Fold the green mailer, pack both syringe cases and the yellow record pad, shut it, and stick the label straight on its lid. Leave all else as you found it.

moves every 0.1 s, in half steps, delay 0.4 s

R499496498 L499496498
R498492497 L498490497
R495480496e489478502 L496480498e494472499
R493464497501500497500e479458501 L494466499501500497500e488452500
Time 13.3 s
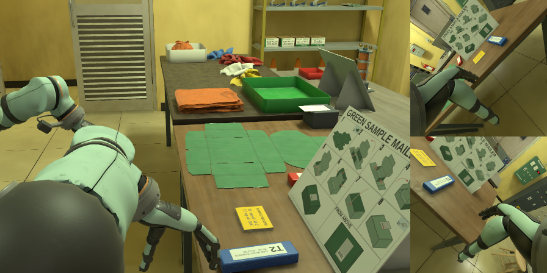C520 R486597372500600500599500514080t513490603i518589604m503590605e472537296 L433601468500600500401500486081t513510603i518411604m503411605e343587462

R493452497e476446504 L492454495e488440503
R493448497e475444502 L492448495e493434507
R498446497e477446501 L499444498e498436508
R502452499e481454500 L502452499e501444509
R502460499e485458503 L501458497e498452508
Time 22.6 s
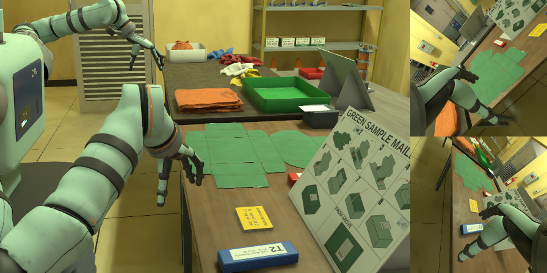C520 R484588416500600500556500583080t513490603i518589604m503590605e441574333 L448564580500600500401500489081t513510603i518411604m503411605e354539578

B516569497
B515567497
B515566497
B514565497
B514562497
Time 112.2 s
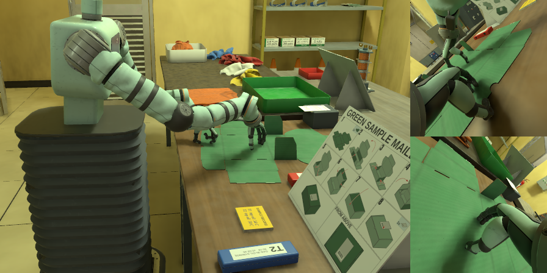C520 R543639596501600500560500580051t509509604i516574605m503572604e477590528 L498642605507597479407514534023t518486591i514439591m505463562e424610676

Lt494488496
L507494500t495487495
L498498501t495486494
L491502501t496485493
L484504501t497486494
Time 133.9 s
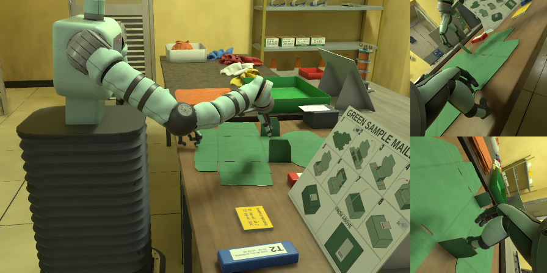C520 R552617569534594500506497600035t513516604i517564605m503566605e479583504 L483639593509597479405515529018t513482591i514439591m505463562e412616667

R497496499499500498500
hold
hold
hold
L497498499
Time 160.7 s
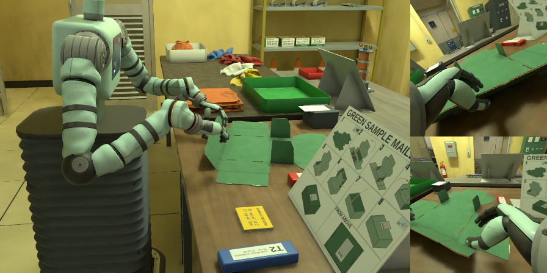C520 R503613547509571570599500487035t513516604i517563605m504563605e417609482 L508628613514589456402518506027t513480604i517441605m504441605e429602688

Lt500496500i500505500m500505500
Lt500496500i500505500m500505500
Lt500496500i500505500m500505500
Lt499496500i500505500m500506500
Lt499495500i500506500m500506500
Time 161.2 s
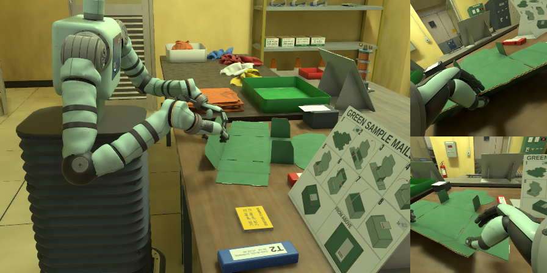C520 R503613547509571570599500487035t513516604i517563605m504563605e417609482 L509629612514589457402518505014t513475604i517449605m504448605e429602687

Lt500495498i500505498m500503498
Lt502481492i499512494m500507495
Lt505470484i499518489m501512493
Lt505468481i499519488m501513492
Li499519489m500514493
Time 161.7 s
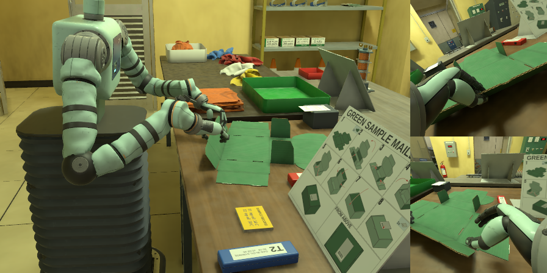C520 R503613547509571570599500487035t513516604i517563605m504563605e417609482 L509629612514589456402518505004t512471605i518456606m504453607e429602687

hold
L498498501m499513493
L500498500
R502494503
R521478525 L500498500
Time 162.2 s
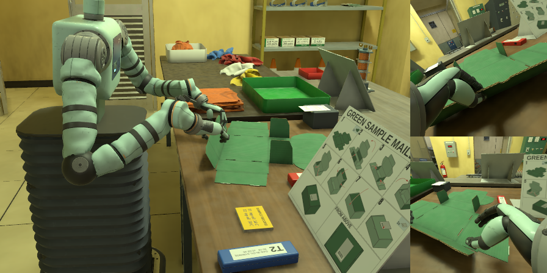C520 R503613547509571570599500487035t513516604i517563605m504563605e417609482 L509629612514589457402519505000t512467603i517458604m506455605e429602687

R539464546498498501500t500499500i500501500m500501500 L499498498500500500500
R542472547491488497500 L489498490500496500500
R537488538482476490500t500498500i500502500m500502500 L479498478500494500500t507470482
R531498530476468489500t500498500 L474498471500494500500
R528506525472464487500t500497500i500502500m500503500 L473498470500492500500
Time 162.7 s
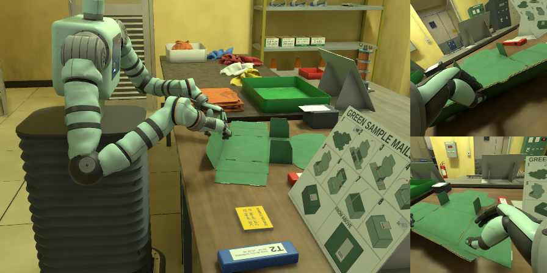C520 R507610550509571570599500488035t513516604i517563605m504563605e421609483 L510629612515589457402519505000t512467603i517458604m505455605e430602687

R530508524472462487500m500502500 L473498470501492502500
R530508524472462487500t500497500i500502500m500502500e563472509 L474498471501492502500
R528510525471462488500i500502500e560474516 L475498473500492500500
R527510527471462488500t500498500i500503500m500502500 L473498473500492500500
R529508526472462487500t500498500m500502500 L473500473500492500500
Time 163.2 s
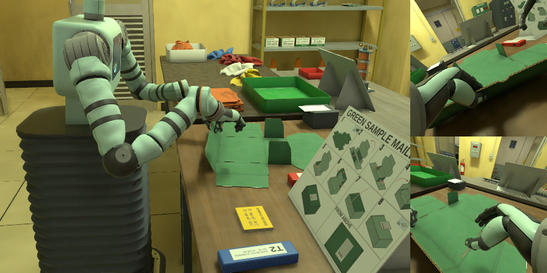C520 R516610559500582557599492512039t513514604i517565605m504566605e442605485 L505629607517589457402519500000t512467603i517458604m505455605e426607681

R528508525472462487500t500498500i500502500m500502500 L475498473500494500500e486516471
R526508526472462487500t500497500i500502500m500502500 L474498471500494500500e488514470
R527510527472464487500m500502500 L474500471500492500500
R526510526471464488500t500497500i500502500m500503500 L474500471498492501500
R522508524473464489500i500502500m500502500 L476498475498494501500t507470482m499513492
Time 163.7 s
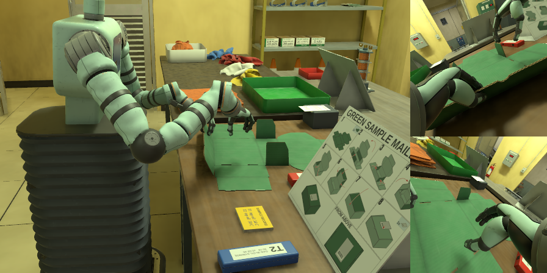C520 R525614566493596528584490553046t512510604i518569605m504569605e459597489 L498629599521589459402519492000t513467603i517458604m505455605e420614671

R514504515485478491500 L485498484501496502500
R503498505495494496500
L497498499500500500500
hold
hold
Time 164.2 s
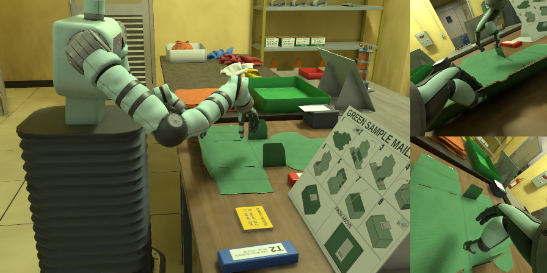C520 R533618572499600501560500580052t512507604i518571605m504572605e473589498 L492629592523589460403519485000t513467603i517458604m505455605e415617662

hold
R500534514500496500500
R499568527500494500500 Lt505476488i499514492m499511494
R499574527500494500500 Lt502491497i500505498m499504498
R498566523499494498500 L500498500t500501500i500499500m500499500
R499550513 Lt500501500i500499500
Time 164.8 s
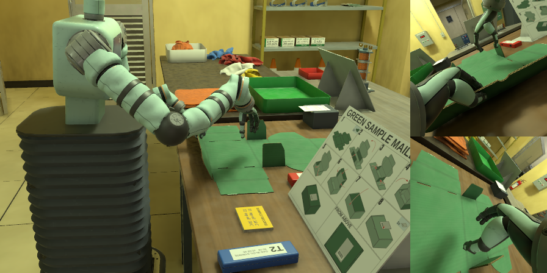C520 R533618572500600500559500580052t512507604i518572605m504572605e473588499 L492629591523589460403519485000t513467603i517458604m505455604e414618661

R498534504 L501498502t500501500i500498500m501498500
R497530499 L503498501t500501500i500498500m501497500
R497528499 L502496499503502501500t500505500i500492500m501493500
R496524498 L500492493516510499500t500513500i500486500m500488500
Rt501501501 L503490486529518498500i500486501m499488501
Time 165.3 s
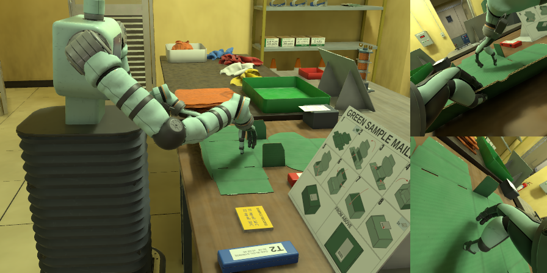C520 R533636578500600500555500583052t512506604i518572605m504572605e471595506 L492629591523589460403519485001t513469604i518456604m505454605e414618661

Rm500501501 L505488485537520498500t500508501i500490501m498492501e547498484
R498524497t502501501i501501501m500502501 L502486484538522499500
L502486484538522499500i500498500m499498500
Rt502502501i501502501 L506486487535520499500
Rm500503501 L523480495521508499500
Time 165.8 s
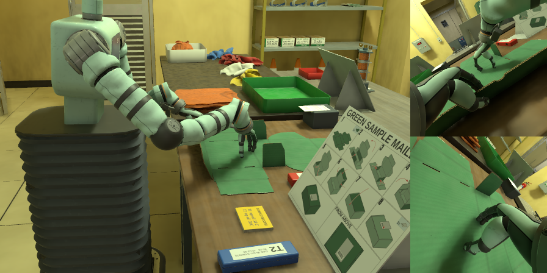C520 R533639579501600500555500583052t511506604i517571605m503571605e470595507 L492627590522593470402521495023t513479604i518444605m505443605e419618659

L542476502507496500500e543488486
Rt503502500i502502500m501503501 L550482508501492502500e552482499
L553488508500490500500e543484500
Rt501503500i501499500m500501500 L553498508499490498500
Rt501508500i500496500m500498500 L553504508499490498500t499498499
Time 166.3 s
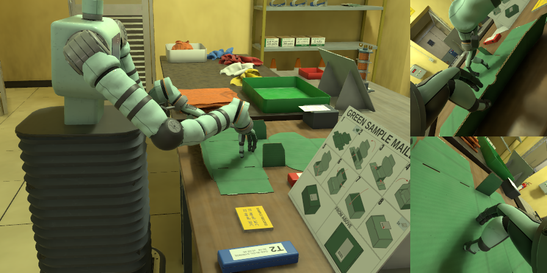C520 R533639579501600500555500583052t512506605i517571606m503571605e471595507 L494624588521598496404521517031t513482605i518439605m504439605e430616653

Ri500495500 L548512507500492500500t499497499
Rt501506500i500497500m500499500 L542516509500492500500t499496499
Rt501505500i500498500 L533518507500494500500t499495499
Rt501504500i500499500 L527516504500496500500t499494499
Rt501503500m500501500 L519514504499496498500
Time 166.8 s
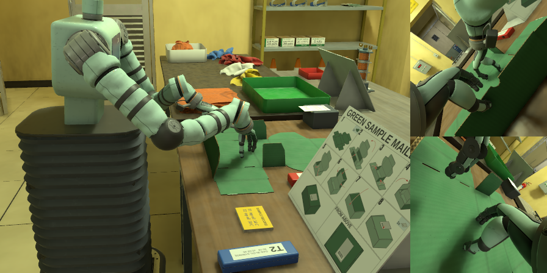C520 R533639579501600500555499583052t512506604i518571605m504571605e470595507 L508623590521598499403521509033t513485605i518439605m504439605e440612652

L515514505499496498500t499493499
Lt499492499
Rt501502501i501500501 L507508503t499490499
Lt499489499
hold
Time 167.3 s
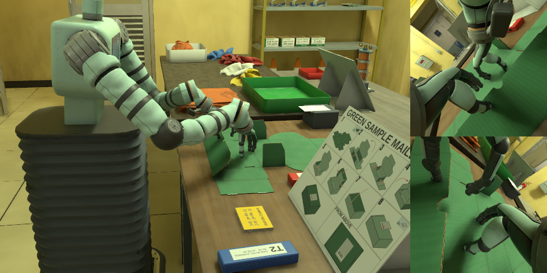C520 R533639579501600500555499583052t512506604i517571605m503571605e470595507 L516627591521598500402521503035t513486604i518439605m504439605e444611651

Rt501501500i501500500 Lt499488499
Lt500487499
Rt501502500i501499500 Lt500486498
hold
Rt501501500 Lt500485498
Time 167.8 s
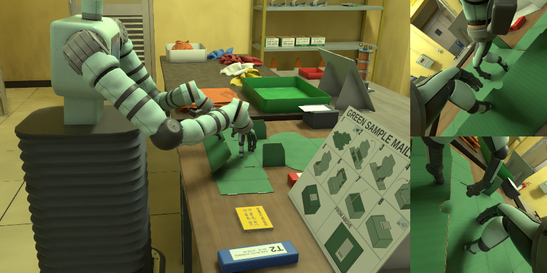C520 R533639579501600500555499583052t511507604i517572606m504572605e470595507 L516627591520598500402520502035t512487605i518439605m504439605e444611651

hold
Lt500484497
hold
Ri501500500 Lt500483497
hold
Lt500483497
Lt500482496
hold
Lt500481496
L509506503
Lt500481496e507496507
Lt500480495
hold
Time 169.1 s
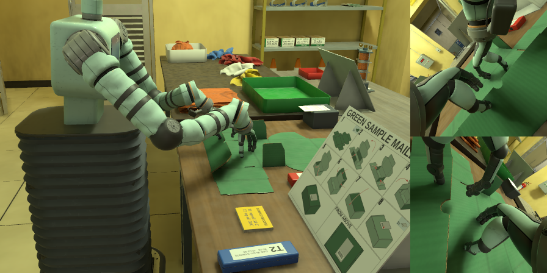C520 R533639579501600500555499583053t511506604i517572605m504572604e470595507 L516628591520598500402520502033t512485605i518439605m504439605e444611651

L509506503t501479495
L512510504
L514516503
L515518505
L516522506
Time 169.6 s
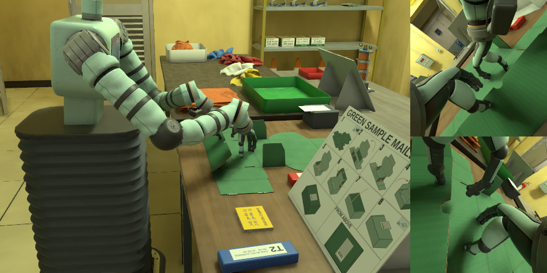C520 R533639579501600500555499583053t511506604i517572605m503572604e470596507 L516628591520598500402520502032t512484605i518439605m504439605e444611651

L516522506t502479495
hold
hold
Lt502478495
hold
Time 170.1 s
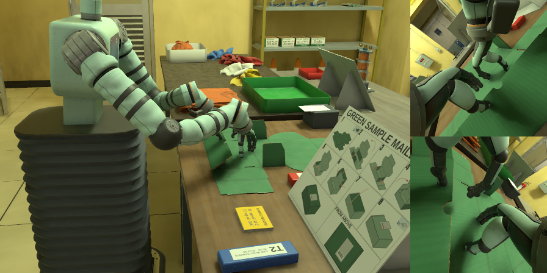C520 R532639578501600500555499583052t510507603i517573605m503572605e470596507 L516628591520598500402520502032t512484604i518439605m504439605e445610651

Lt503478495
hold
L515522505t503477495
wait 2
Lt504477494
hold
Lt504476494
hold
L510516505
L487492502501506497500
L457466497501512497500t504477495e477510515
L431464493499516496500t502487497e465514516
L416472492499518498500t501499500i500499500e457516518
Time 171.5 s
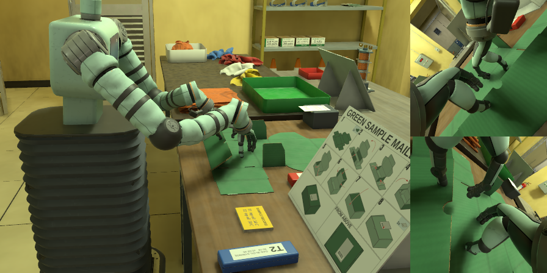C520 R532639578501600500555499583052t510507603i517573605m503572604e470596507 L516628591519598500402519502032t512483604i518439605m504439605e445610651

L429464508498522497500t500511503i500494500m500495500
L453454531498526494500t499511503i500501500m500501500
L474462555498530494500t497521504i500496500m500496500
L485476572497536492500t497514502i500502500m500501500
R498520497 L486490574496538491500t498516501i500495500m500495500
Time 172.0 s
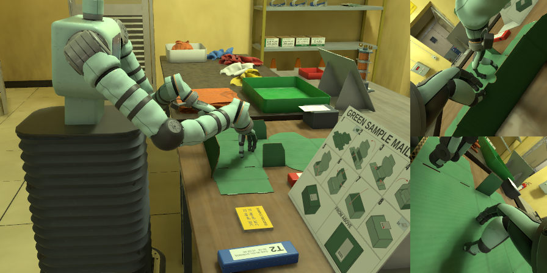C520 R533639579501600500555499583053t511505604i518571605m504571604e470596507 L500620590521598497403521515011t516462600i518439605m504439605e438613654

R498518497 L483502569496538493500t499505500i500501500m500501500
R498514497 L482506567496538493500t500508500i500495500m500495500e459412624
R498512497 L480506561496534493500t500511500i500491500m500491500e459408605
L488502536495520496500t500516500i500485500m500485500
L495500510497508499500t500517500i500485500m500483499
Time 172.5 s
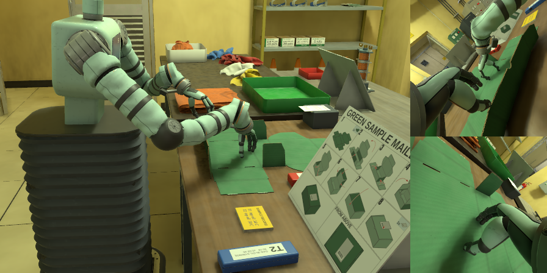C520 R533639579501600500555499583053t511505604i518571605m504571604e470595507 L494614606527595487415530543037t513484604i518435605m504435606e432605681

Rt501502501m500501501
Li500493500m500493500
Lm500498500
hold
hold
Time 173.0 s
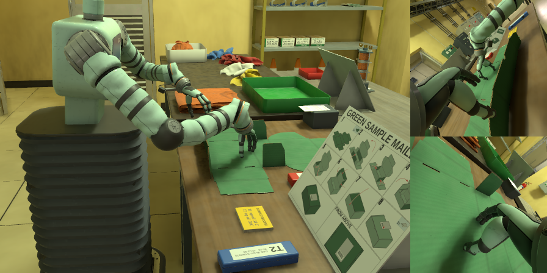C520 R533639579501600500555499583052t511505604i518571605m504571604e470596507 L491615616527594479427535558071t513503605i518419606m504419605e425588702

L502500499
hold
hold
hold
L511524502i500501500
L520548506t500499500m500501500
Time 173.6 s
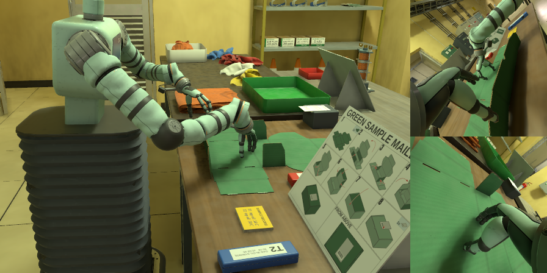C520 R533639579500600500555500583052t512506604i518571605m504571605e470595507 L491615616527594479427534558079t513506604i518414605m504415605e425588702

L525550510i500501500
L534538511t500496500i500501500m500503500
L549518509t500496501m500502500
L563498505t500486502i500508502m500505501
L564492489t501475501i499516502m500508500
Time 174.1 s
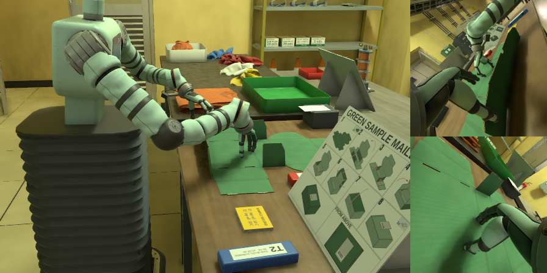C520 R533639579501600500555500583052t512506604i518571605m504571605e470595507 L494622617527594479427534559078t513506604i518416606m504415605e424590701

R498512497501500502500 L559490469t500471499i499518501m500509500
L544490450t501470497i499518500m500509500
L527494439t501481497i500510500m500505500
L507496434t499513499i501496498m500505500
L487496432t499515500i501500498m500510500
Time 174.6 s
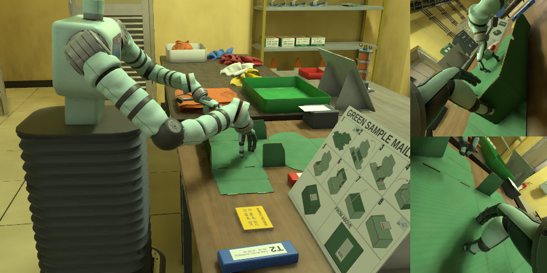C520 R533639579500600500555500584052t512506604i518571605m504571605e470595507 L509625617527594479427534559054t514491606i517427608m504422605e433589698

L470502436t499522499i501495498m500504500
L458506444t500516498i500496499m500501500
L452508455i500496500
L453510468t501507499
L472506482t501503500
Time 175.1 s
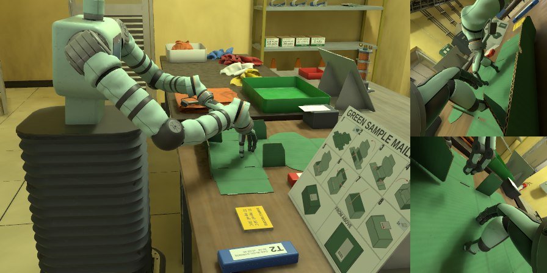C520 R533639579500600500555500584052t512506604i518571605m504571605e470595507 L512624600527594479426534559036t512484604i518437606m504434605e443596685

Lt502499501
L499500498t502497501
Lt502496501
Lt501495500
Lt501495500
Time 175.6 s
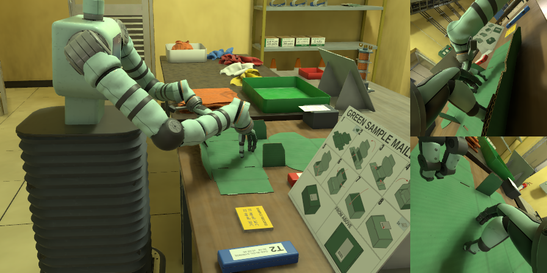C520 R533639579500600500555500584052t512506604i518571605m504571605e471595507 L502626591527594479427534559052t512497603i518433606m504433605e438605678

Lt501495500
hold
Lt500497501
hold
hold
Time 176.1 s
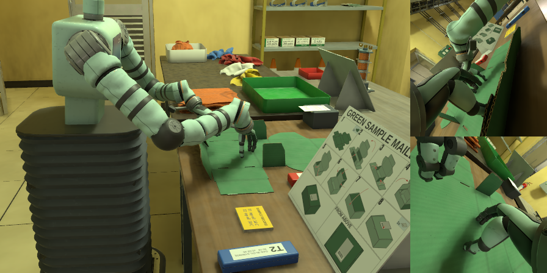C520 R533639579500600500555500584052t512506604i518571605m504571605e470595507 L502626591527594479427534559046t513491604i518433606m504433605e438605678

Lt500499500
L505498504
L535490528
L562484555t500501500
L556488578t500502500
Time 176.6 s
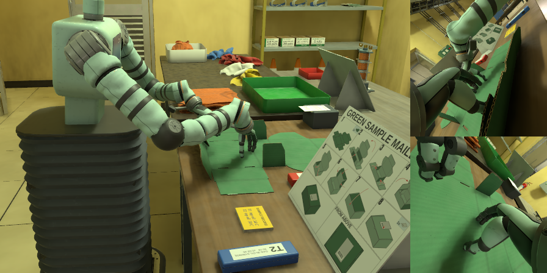C520 R533639579500600500555500584052t512506604i518571605m504571605e470595507 L502626591527594479427534559042t513488605i518433606m504433605e438605678

L531490587
L498466563
R498506497 L473440527500498500500
R497474495 L465432501498494501500
R497438495501502502500t501503500i500498500m500499500 L462438486496488505500e502494503
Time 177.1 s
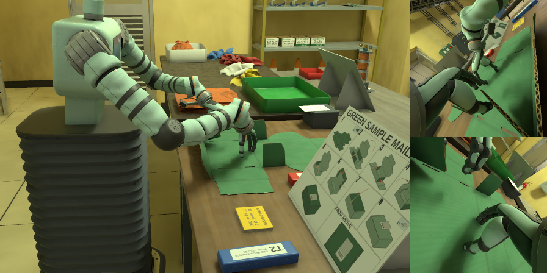C520 R533639579500600500555500584052t512506604i518571605m504571605e471595507 L513624605527594479427534559042t513488605i518433606m504433605e442597686

R495426489507510503500t501501500i500499500m500499500 L463468472488476510500
R492434481513518506500t500502500i500498500m500498500 L466500462480462513500t500499500i500501500m500501500
R490452470521530510500t500504500i500496500m500498500e478510469 L468510459477456515500
R488468463528538513500t500502500i500498500 L468512459477454515500
R487476458530542514500t500505500i500496500m500498500 L468514459478454514500i500501500
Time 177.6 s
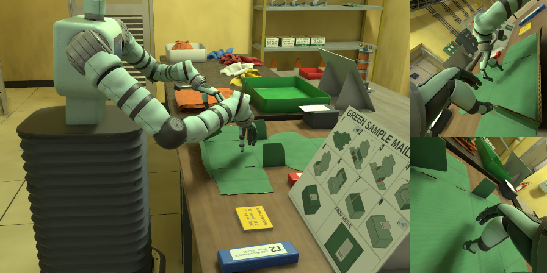C520 R533630578499600501556499583050t512508605i518571605m504571605e472594505 L506610609526594478421534552043t513489604i518433606m504433605e439590695

R486478457530542514500t501513498i500491499m500495499 L470514458478456514500
R484478458530542514500t500501500i500499500m500499500 L469516460477456515500t500495500i500503500m500502500
R485478459530542514500t500509499i500494500m500496500 L470514462478458514500t500499500i500501500m500501500
R485478462530542514500t499497501i500502501m500498501 L480506477488474508500
R484478460530542514500t500499500i500500501 L493502493497490502500
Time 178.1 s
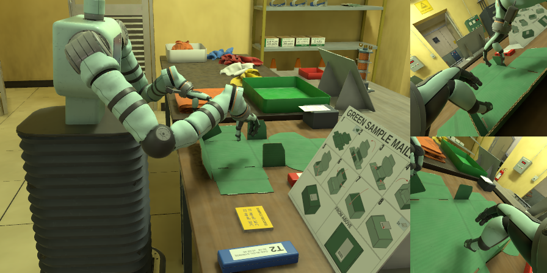C520 R530620569493596526581490558043t513512605i518567605m504568605e465596495 L497614598524591467404528507042t513488604i518434606m504434605e429610674

R479482456528538513500i500501500m500498500
R468486451524530511500
R452492438518514510500e431504459
R436500424513500508500e421490441 L497496499
R429502417510496508500e414476434
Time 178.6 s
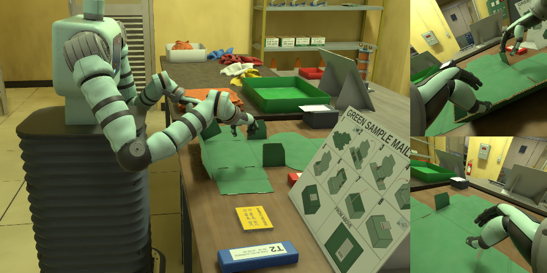C520 R526613559498584555598490518035t513516604i518563606m504564606e451602487 L493616591525589462404518480039t513487604i518435606m504435605e418619654

R428504415509496506500e412468438
R429504417509494506500e412462445
R435504423509494506500e419462457
R461500454
R487498487501498502500
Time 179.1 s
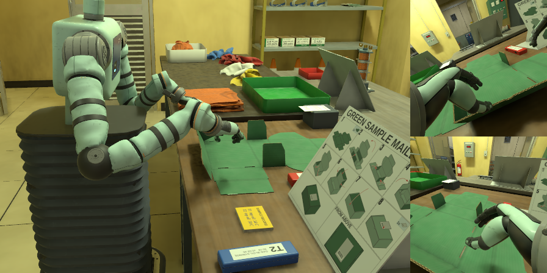C520 R511612539497574567600497508035t513515604i518563605m504563605e429601474 L493616591525589462404519480039t513487604i518435606m504435605e418619654

hold
hold
hold
hold
L495496503
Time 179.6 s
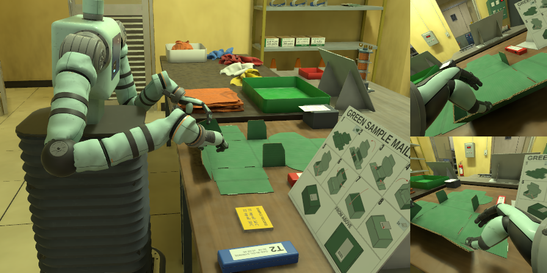C520 R500613526493571570599500511035t513515604i518563605m504563605e413594465 L493616591525589462404519480039t513487604i518435606m504435605e418619654

R495496503
L498496504
hold
R498498501
hold
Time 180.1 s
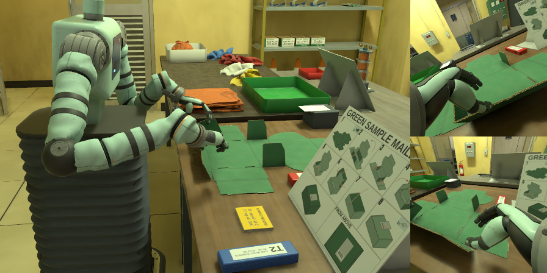C520 R500613526492571570599500511035t513515604i518563605m504563605e413594465 L492616591525589462404519480039t513487604i518435606m504435605e418619654

R499502506 L494508502t500499500i500502500m500501500
R500514512 L487530502500502500500t500490499i500507499m500504499e489498524
R502518513 L488546503t500496500i500505500m500505500e489496534
L499552503t500496500i500505500m500505500e492494529
R499506503 L507540503t500497500i500504500m500504500e498494518
R498520504 L504518502i500505500m500505500e501498509
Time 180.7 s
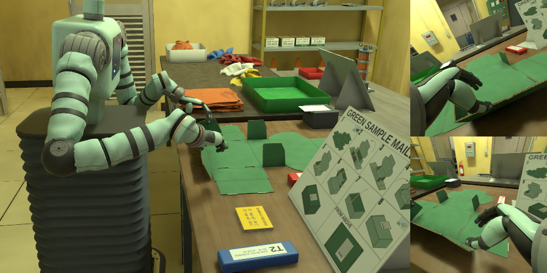C520 R500614526492571570599500511035t513515604i518563605m504563605e413594465 L492617591525589462404519480039t513487604i518435606m504435605e418619655

R497530507 Lt500496500i500505500m500505500
R497532507 L500496500t500497500i500505500m500505500
R497532507 L501494502t500497500i500505500m500505500
R497532507 Lt500496500i500505500m500505500
R497534507 L501496502i500505500m500505500
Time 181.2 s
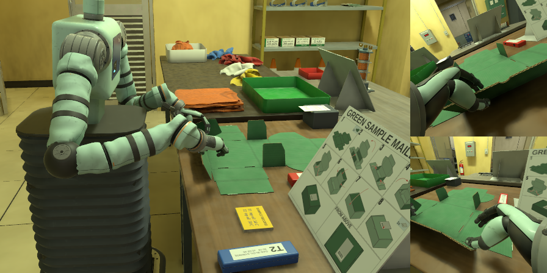C520 R500619528492571570599500511035t513515604i518563605m504563605e413597468 L492628592525589462404519481024t513479604i518443605m504442605e416618661

R497536507 Lt499496500i500506500m500505500
R500530507t497502500 L501498502t500501500i500506500m500505500
Rt499501500 L498500501i500506500m500505500
R498498501 L498502501t500503500m500505500
Lt500492498i500505497m500502498
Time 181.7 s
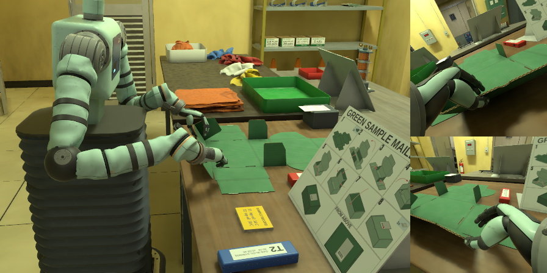C520 R500628530492571570599500511036t515514604i518563605m504563605e411601472 L492628592525589462404519481012t513475604i518451606m504449605e417618661

Lt502479493i499512494m500505497
Lt504469485i498518489m500508494
Lt504473487
Lt504473487i497517490m501509495
Lt505471484i498519488m501511494
